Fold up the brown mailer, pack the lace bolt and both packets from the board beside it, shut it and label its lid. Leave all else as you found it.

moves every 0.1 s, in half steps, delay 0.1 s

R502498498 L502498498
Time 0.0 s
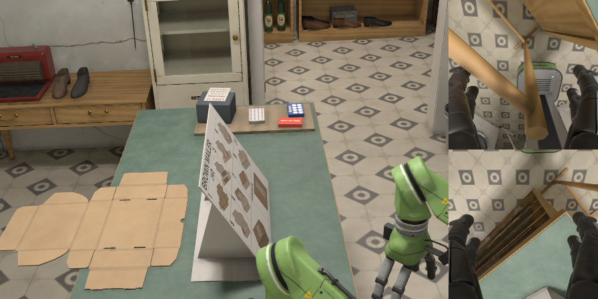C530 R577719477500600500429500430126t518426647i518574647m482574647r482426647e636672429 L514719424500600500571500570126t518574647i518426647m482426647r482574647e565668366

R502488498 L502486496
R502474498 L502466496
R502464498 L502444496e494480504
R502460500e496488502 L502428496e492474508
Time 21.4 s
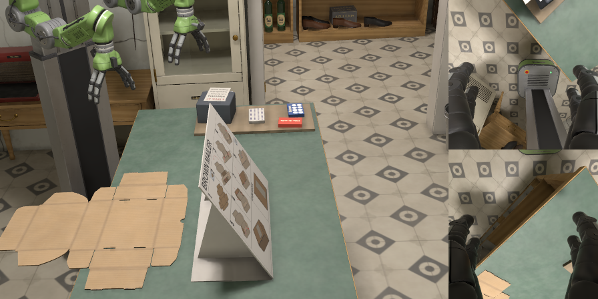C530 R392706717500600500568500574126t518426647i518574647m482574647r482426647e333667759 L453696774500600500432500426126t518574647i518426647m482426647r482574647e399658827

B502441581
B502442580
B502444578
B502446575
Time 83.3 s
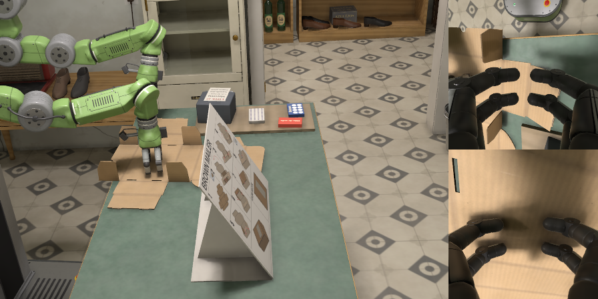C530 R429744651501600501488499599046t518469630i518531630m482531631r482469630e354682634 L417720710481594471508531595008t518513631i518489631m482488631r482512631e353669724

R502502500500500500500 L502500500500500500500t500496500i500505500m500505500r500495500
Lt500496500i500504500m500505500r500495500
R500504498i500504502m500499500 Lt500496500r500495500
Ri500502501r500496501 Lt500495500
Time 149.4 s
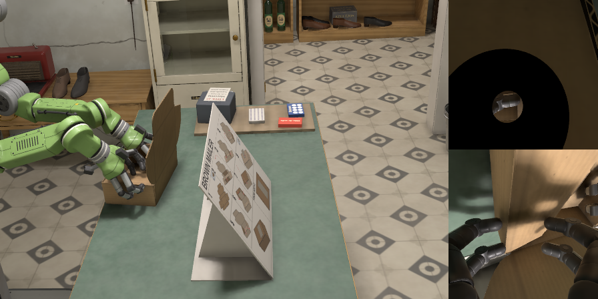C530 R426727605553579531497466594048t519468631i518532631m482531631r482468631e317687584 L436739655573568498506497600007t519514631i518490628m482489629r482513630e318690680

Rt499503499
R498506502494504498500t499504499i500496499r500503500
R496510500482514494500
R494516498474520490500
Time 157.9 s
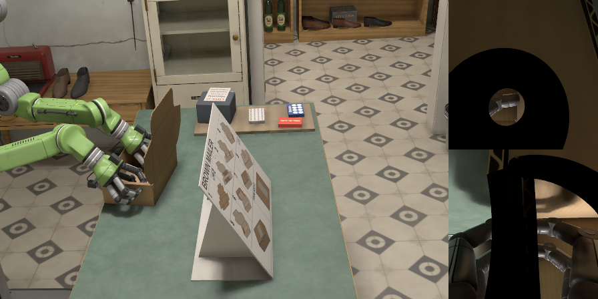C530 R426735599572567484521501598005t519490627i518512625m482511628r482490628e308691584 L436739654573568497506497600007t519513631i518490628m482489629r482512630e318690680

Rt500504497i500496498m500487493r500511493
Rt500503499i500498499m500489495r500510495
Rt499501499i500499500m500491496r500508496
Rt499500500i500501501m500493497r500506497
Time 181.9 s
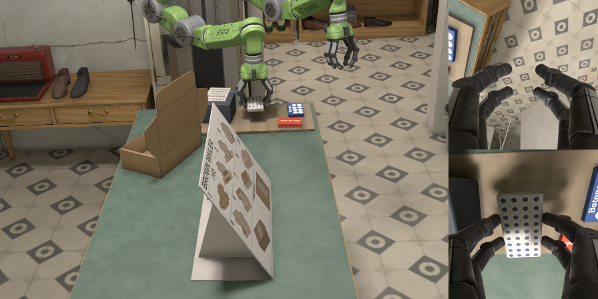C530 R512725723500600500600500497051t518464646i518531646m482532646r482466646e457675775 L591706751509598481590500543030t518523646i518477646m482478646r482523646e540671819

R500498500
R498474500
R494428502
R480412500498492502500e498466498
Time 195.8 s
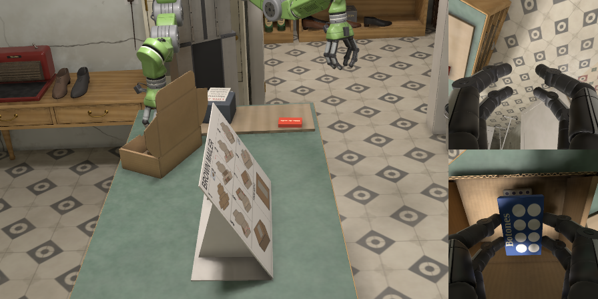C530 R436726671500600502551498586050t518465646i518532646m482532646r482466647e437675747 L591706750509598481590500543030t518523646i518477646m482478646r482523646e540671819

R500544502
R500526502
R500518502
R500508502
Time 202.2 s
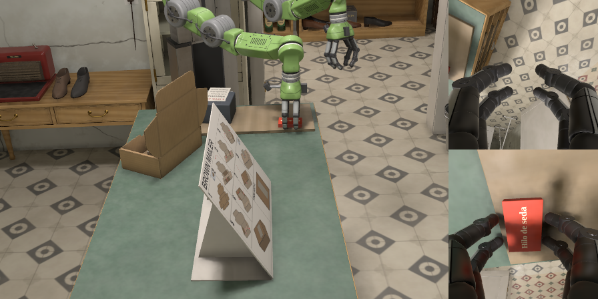C530 R541737706500600501515500599055t518462647i518533647m482533647r482465647e482671756 L591706751509598481590500543030t518523646i518477646m482478646r482523646e540671819

Rt500504500i500499500m500499500r500502499
R498500502t500501499i500494498m500494498r500508498
Rt500504498i500486496m500487496r500515496
Rt500509497i500483495m500483495r500519495
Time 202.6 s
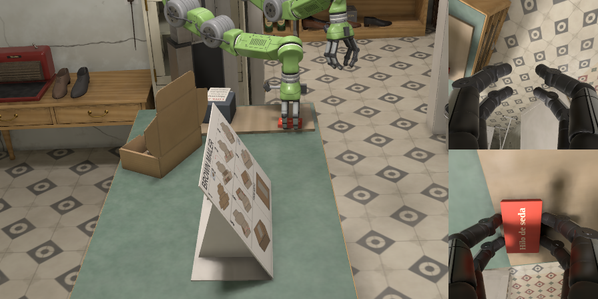C530 R541737706500600500515500599047t518466647i518529646m482529646r482466647e482671756 L591706751509598481590500543030t518523646i518477646m482478646r482523646e540671819

Rt500510498i500486497m500486497
hold
hold
Rr500519496
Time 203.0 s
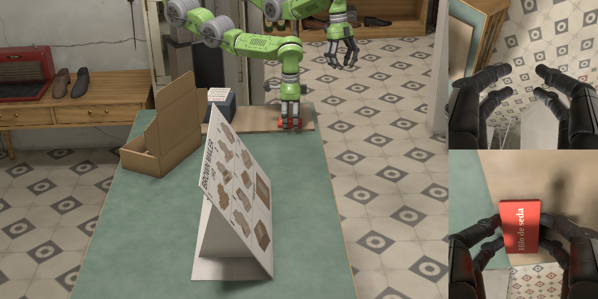C530 R541737706500600500515500599045t518466646i518527646m482527646r482467646e482671756 L591706751509598481590500543030t518523646i518477646m482478646r482523646e540671819

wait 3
R498496504
R498486504
R498472502
R498450500
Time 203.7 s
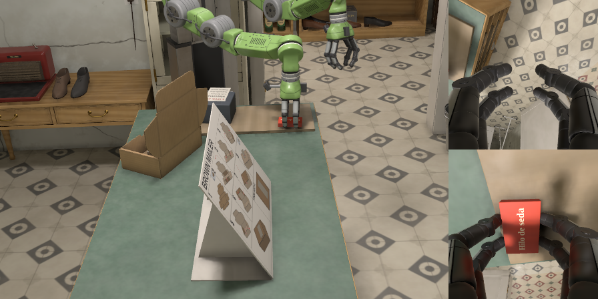C530 R541734706500600500515500599045t518467646i518528646m482528646r482467647e482670756 L591706751509598481590500543030t518523646i518477646m482478646r482523646e540671819

R498434500e504482496
R498452500
hold
hold
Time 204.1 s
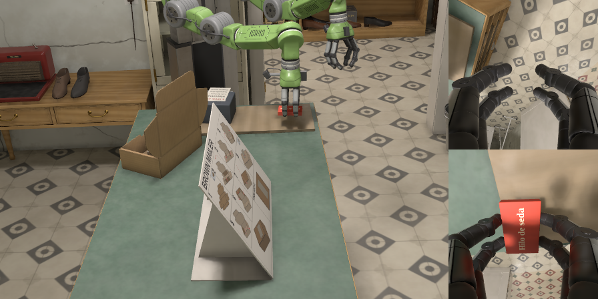C530 R541725706500600500515500599045t518467646i518528646m482528646r482467647e482668756 L591706751509598481590500543030t518523646i518477646m482478646r482523646e540671819

hold
R494452502
R486410504
R456412511498506500500
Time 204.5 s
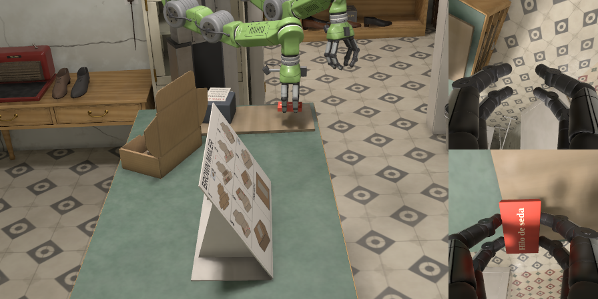C530 R540716706500600500515500599045t518467646i518528646m482528646r482467647e481664756 L591706751509598481590500543030t518523646i518477646m482478646r482523646e540671819

R422440519496510502500
R402466522496512504500
R392484524496514504500
R390494524496516504500
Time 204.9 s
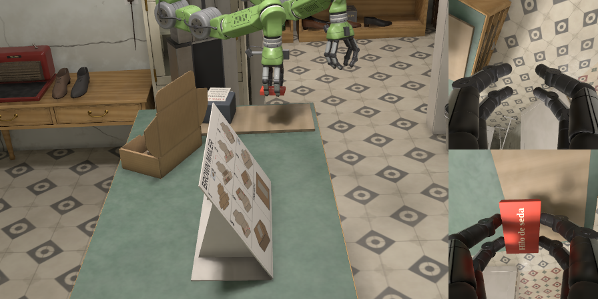C530 R521707711499600496523504597045t518467646i518528646m482528646r482467647e468666765 L591706751509598481590500543030t518523646i518477646m482478646r482523646e540671819

R392498524496516506500
R392498524496514506500
R390496524494514504500
R390496524494516504500e439518551 Le500498498
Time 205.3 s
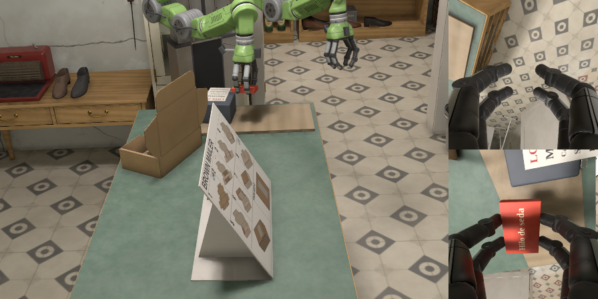C530 R498706715497600491534509594045t518467646i518528646m482528646r482467647e452669776 L591706751509598481590500543030t518523646i518477646m482478646r482523646e540671819

R390498522496516504500
R390498508496514504500
R392498492496514504500
R396502474498512504500
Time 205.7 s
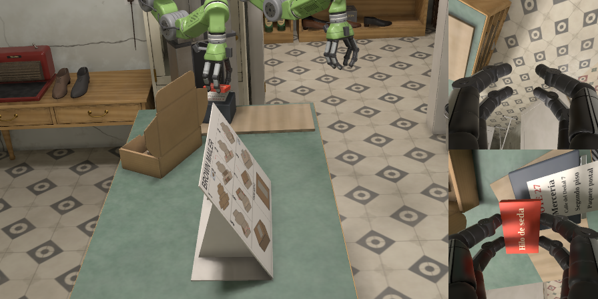C530 R475706717494599488544514589045t518467646i518528646m482528646r482467647e442673786 L591706751509598481590500543030t518523646i518477646m482478646r482523646e540671819

R401504458500510502500
R409506442500510502500
R417508429500508500500
R427512419504504498500
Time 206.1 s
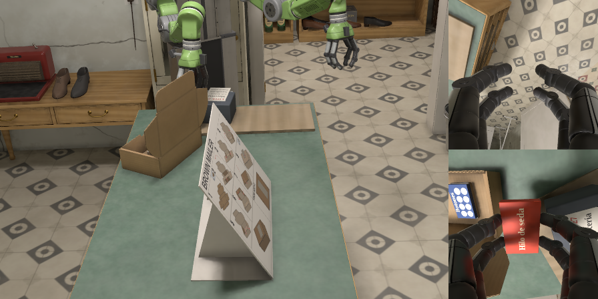C530 R455707705494599489550513586045t518467646i518528646m482528646r482467647e441674781 L591706751509598481590500543030t518523646i518477646m482478646r482523646e540671819

R432514415508502498500
R440516409508502496500
R446520407506500496500
R450528409506500494500
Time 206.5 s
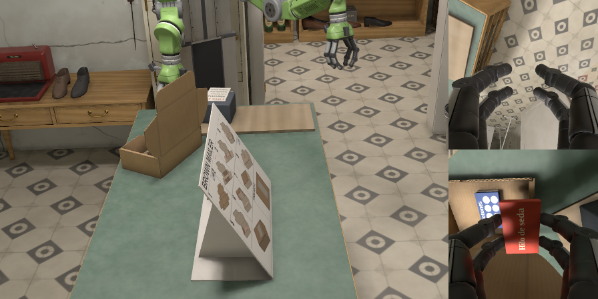C530 R443712685497600497551504586045t518467646i518528646m482528646r482467647e439672761 L591706751509598481590500543030t518523646i518477646m482478646r482523646e540671819

R454538415508500494500
R471560439
R487580464
R496570488
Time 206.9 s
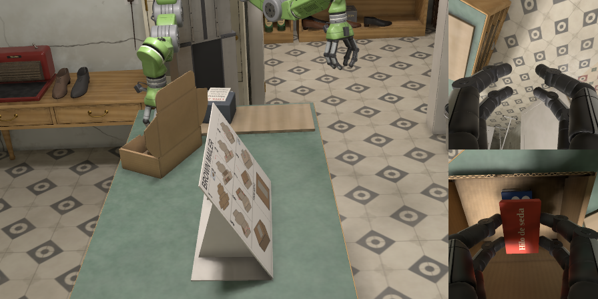C530 R436725671500600502551498586045t518467646i518528646m482528646r482468647e437674747 L591706750509598481590500543030t518523646i518477646m482478646r482523646e540671819

R498544498
R500526502
R500516502
R500508502
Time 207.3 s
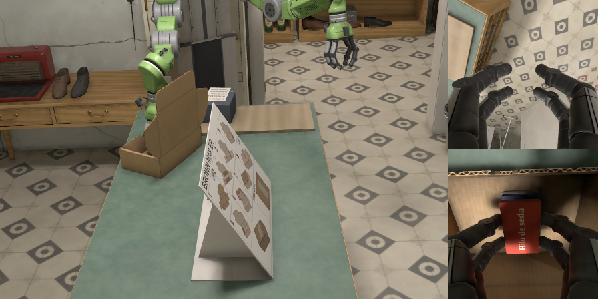C530 R436732671500600501551500586045t518467646i518528646m482528646r482468647e437677747 L591706751509598481590500543030t518523646i518477646m482478646r482523646e540671819

hold
hold
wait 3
R502500502
hold
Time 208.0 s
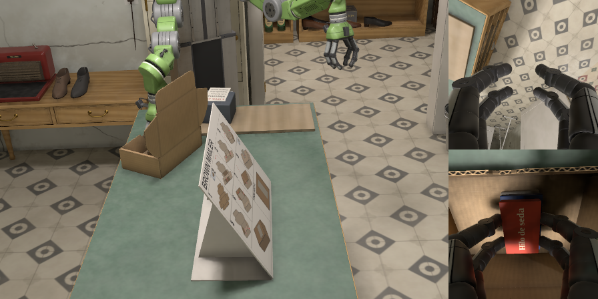C530 R436733671500600500551500586045t518467646i518528646m482528646r482468647e437678748 L591706751509598481590500543030t518523646i518477646m482478646r482523646e540671819

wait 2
Rt500504499i500493498m500492498r500509498
Rt500501500i500499500m500499500r500501500
Rt500499500i500501500m500501500r500499500
Rt500498500i500501500m500501500r500499500
Rt500498500i500502500m500502500r500498500
Rt500498500i500503500m500503500r500498500
Rt500495500i500508500m500508500r500495500
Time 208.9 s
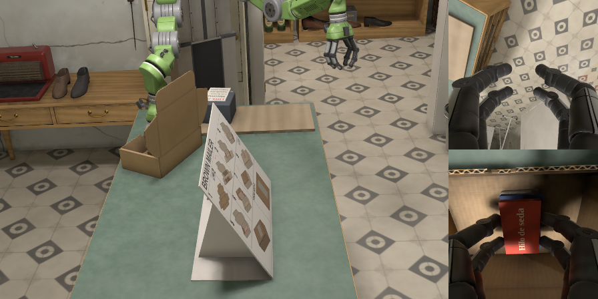C530 R436733671500600500551500586051t518464646i518531646m482531646r482464647e437678748 L591706751509598481590500543030t518523646i518477646m482478646r482523646e540671819

Rt500497500i500508500m500508500r500497500
hold
hold
R500484504
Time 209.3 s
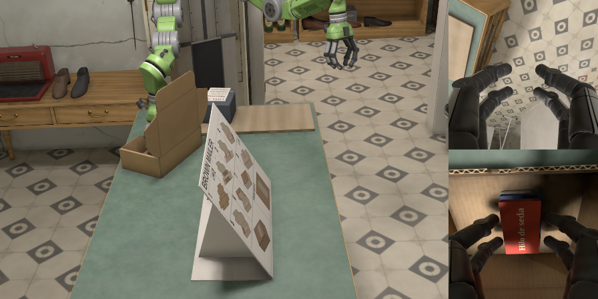C530 R436733671500600500551500586061t518461646i518538646m482538646r482462647e437678748 L591706751509598481590500543030t518523646i518477646m482478646r482523646e540671819

R500462502
R498444504
R492432508
R488428508
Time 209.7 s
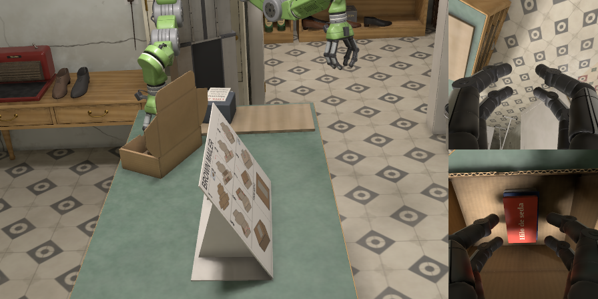C530 R436722671500600500551500586062t518461646i518538646m482539646r482462647e437674748 L591706751509598481590500543030t518523646i518477646m482478646r482523646e540671819

R488428508
R490446508
R496472504
hold
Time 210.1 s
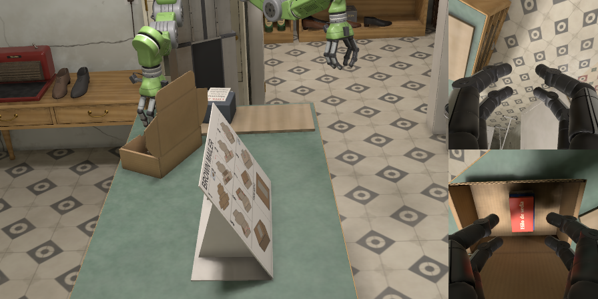C530 R434711673500600500551500586062t518461646i518538646m482539646r482462647e436668747 L591706751509598481590500543030t518523646i518477646m482478646r482523646e540671819

hold
hold
R500494502e502494500 L500494502e500496500
R498484504e502484500 L500484504e500484500
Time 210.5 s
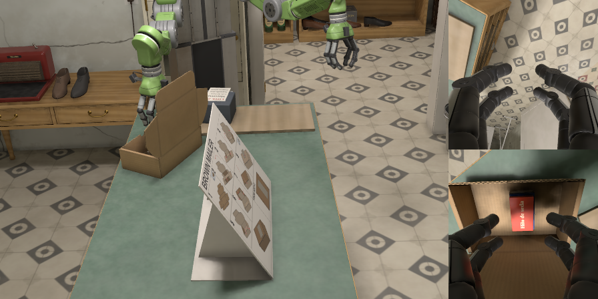C530 R434711672500600500551500586062t518461646i518538646m482539646r482462647e436667747 L591706751509598481590500543030t518523646i518477646m482478646r482523646e540671819

R498474504e500476498 L500474504e500474500
R500474502e502476498 L500476502e500476498
R500486502e502486498 L500486502e502488498
Re500496500 Le502498498
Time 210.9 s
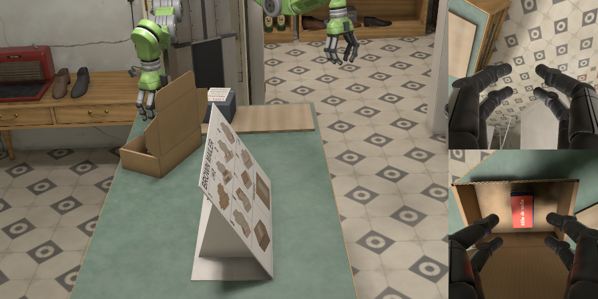C530 R433706672500600500551500586062t518461646i518538646m482539646r482462647e436663747 L591701751509598481590500543030t518523646i518477646m482478646r482523646e540666819

L500500502
hold
hold
hold
B498497501
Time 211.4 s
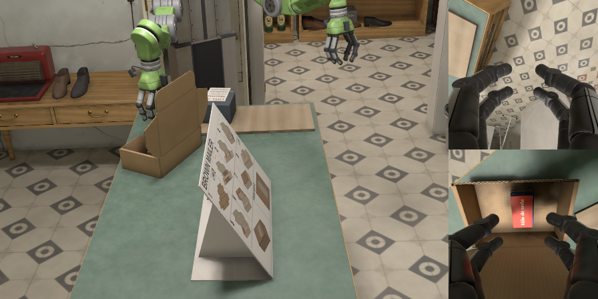C530 R433706672500600500551500586062t518461646i518538646m482539646r482462647e436663747 L591701751509598481590500543030t518523646i518477646m482478646r482523646e540666819

B494491503
B490484505
B486477507
B481471509
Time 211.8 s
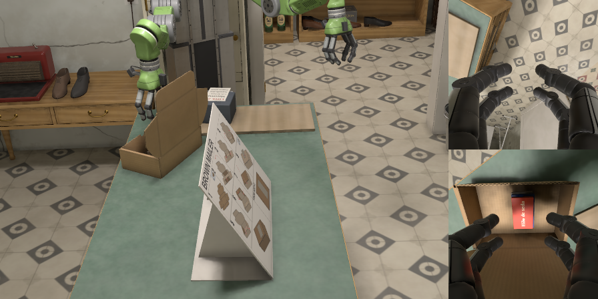C530 R431706673499600500550500587062t518461646i518538646m482539646r482462647e430663748 L587702753509598481590500544030t518523646i518477646m482478646r482523646e533666821

B477465512
B475460513
B472456515
B469452516
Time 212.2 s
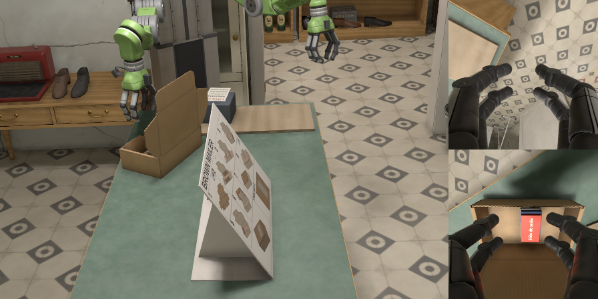C530 R417706673500600500547500588062t518461646i518538646m482539646r482462647e413663748 L571701759510598482588500547030t518523646i518477646m482478646r482523646e513666826

B467448517
B465444518
B464442519
B463441520
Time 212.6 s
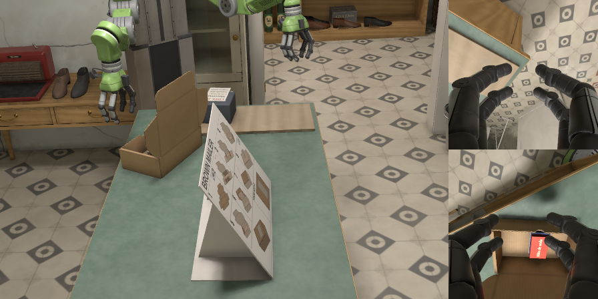C530 R398706673500600500542500591062t518461646i518538646m482539646r482462647e390663748 L547702767511598482585500552030t518523646i518477646m482478646r482523646e485666831

B463440520
B462440519
B463441519
B464442519
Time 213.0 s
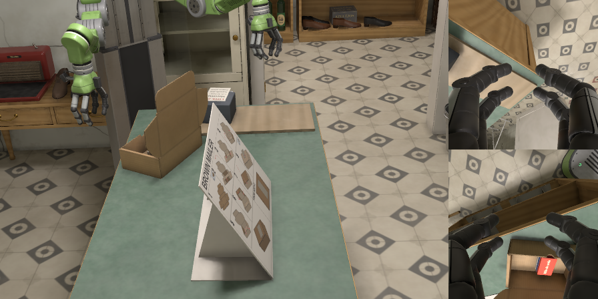C530 R377706672500600500536500593062t518461646i518538646m482539646r482462647e364663746 L520701775512598483582500557030t518523646i518477646m482478646r482523646e455666834

B465444519
B466447517
B469451516
B472455515
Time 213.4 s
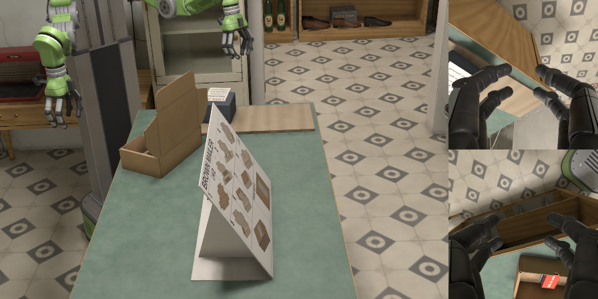C530 R357706670500600500531500595062t518461646i518538646m482539646r482462647e341663743 L494701780513598484579500561030t518523646i518477646m482478646r482523646e427666836

B475460513
B478466511
B482472510
B485477508
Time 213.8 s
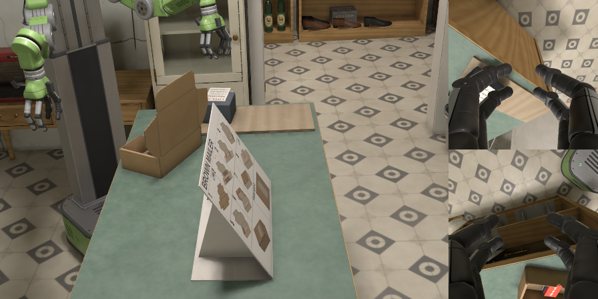C530 R344707667500600500527500596062t518461646i518538646m482539646r482462647e327663740 L477701783514598484576500565030t518523646i518477646m482478646r482523646e409666837

L502500504 B489483505
B493490503
B498496502
B503495503
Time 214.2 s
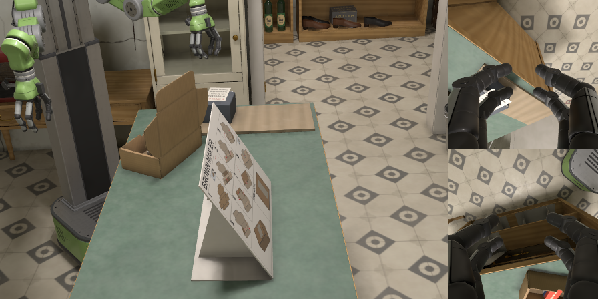C530 R339706667500600500526500597062t518461646i518538646m482539646r482462647e322663739 L470701784514598484575500566030t518523646i518477646m482478646r482523646e403666837

B508487507
B514478512
B519470516
B523463520
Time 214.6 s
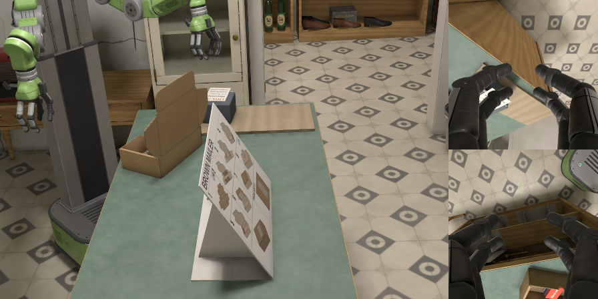C530 R343705661499600499523501597062t518461646i518538646m482539646r482462647e322663729 L470702782514598484574500568030t518523646i518477646m482478646r482523646e400666829

B527457524
B531452527
B534448529
B536445531
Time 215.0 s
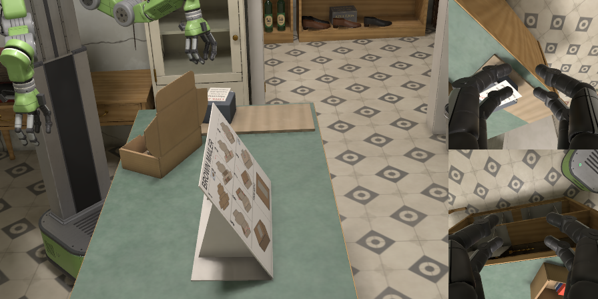C530 R348706638500600500516500599062t518461646i518538646m482539646r482462647e324663705 L466701768515598486568500573030t518523646i518477646m482478646r482523646e394666811

B536444532
B536443532
B536444531
B534447529
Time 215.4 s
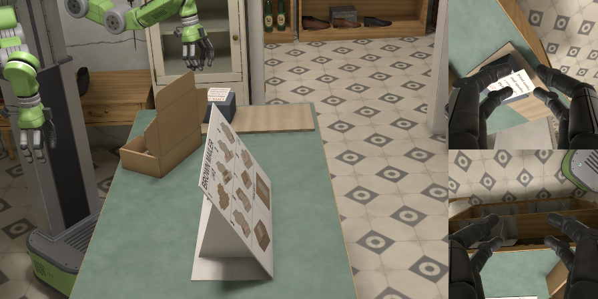C530 R359706612500600500506500600062t518461646i518538646m482539646r482462647e328663676 L465701753517598487561500579030t518523646i518477646m482478646r482523646e388666788

B532451527
B529455525
B524461522
B519469517
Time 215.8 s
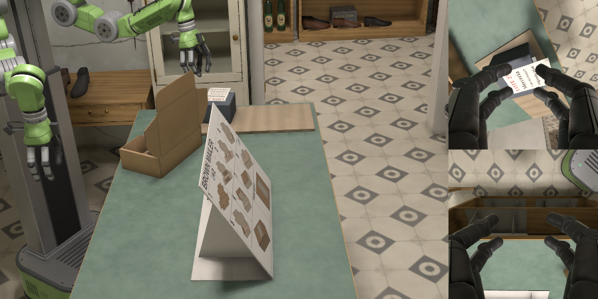C530 R370707590500600500498500600062t518461646i518538646m482539646r482462647e334663654 L464701739518598489554500584030t518523646i518477646m482478646r482523646e384666770

B515476513
B510484509
B504493504
hold
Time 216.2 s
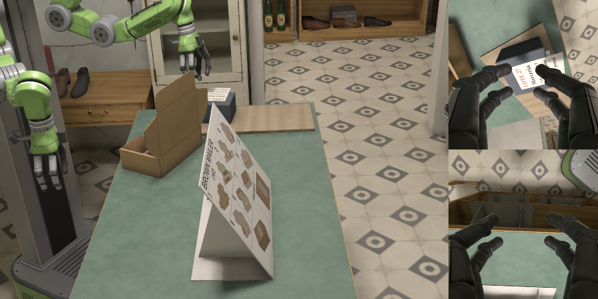C530 R376707581500600500495500600062t518461646i518538646m482539646r482462647e336663646 L464701733518598490551500586030t518523646i518477646m482478646r482523646e384666763

hold
hold
hold
hold
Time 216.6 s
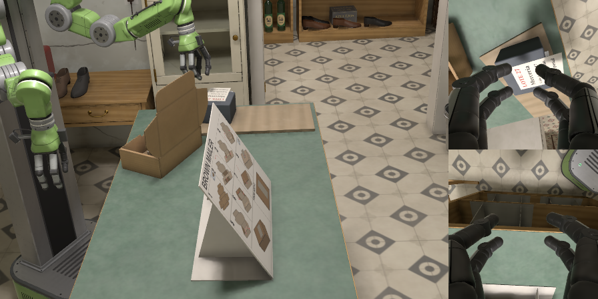C530 R376706582500600500495500600062t518461646i518538646m482539646r482462647e337663645 L464701735518598489551500586030t518523646i518477646m482478646r482523646e384666763

hold
hold
hold
hold
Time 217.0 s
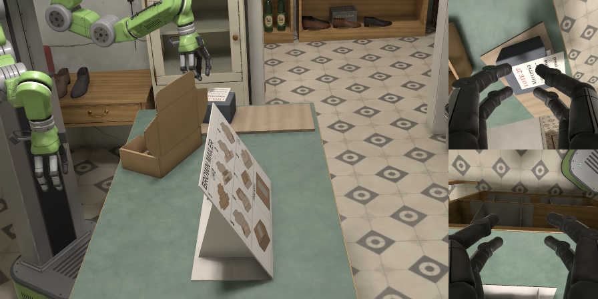C530 R376707581500600500495500600062t518461646i518538646m482539646r482462647e337663645 L464701733518598490552500586030t518523646i518477646m482478646r482523646e384666763

R518490524504522498500t500504500i500496500m500496500r500504500e502500500 L502492484494478510500e524492490
R537484543510546498500t500510500i500490500m500490500r500510500e508502502 L505484464488458520500e544480481
R547482549512554498500t500512500i500488500m500488500r500512500e512502502 L509480458486452524500e548472481
R547482549512554498500t500511500i500488500m500488500r500512500e512502502 L507482458484450526500e544470483
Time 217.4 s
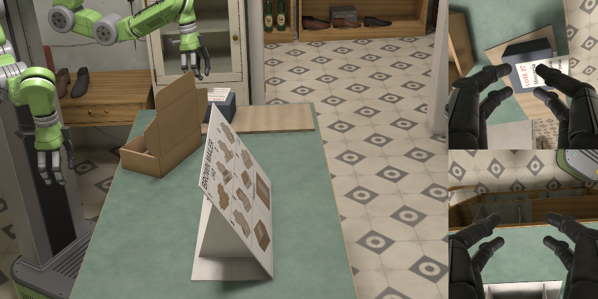C530 R381704588502600504517496599049t518468646i518533646m482533646r482468647e339663646 L465699729511599487533509594030t518523646i518477646m482478646r482523647e391663760

R545482553512554498500t500502500i500496500m500496500r500504499e510502502 L505480456484450524500e540470485
R543482553512554498500t500506499i500491498m500491498r500510498 L503476456484450524500
R541480553512554496500t500503500i500498500m500498500r500502500e506490506 L503472454484450526500e538464485
R541480553512554496500t500503499i500495499m500495499r500505499 L503470454485454528500
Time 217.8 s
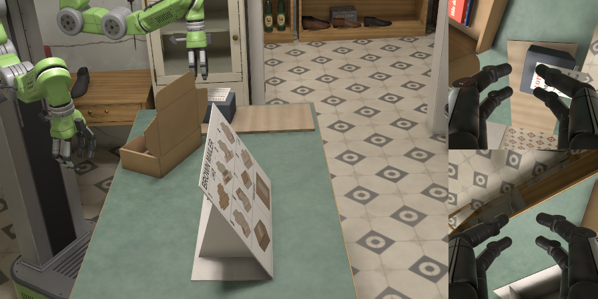C530 R391701598506599511554488583030t518476646i518522646m482523646r482478646e341662650 L466695718498598478493522597030t518523646i518477646m482478646r482523646e398655757

R543480549512554496500t500500501i500501501m500501501r500498501 L505470454485460534500
R543480547514554498500t500502500i500497500m500497500r500504500 L505472458483464542500
R545478545514552496500t500500501i500502501m500502501r500498501e504488506 L505470458481468544500e554462493
R545476543514552496500e504500504 L503470456479468542500e552482493
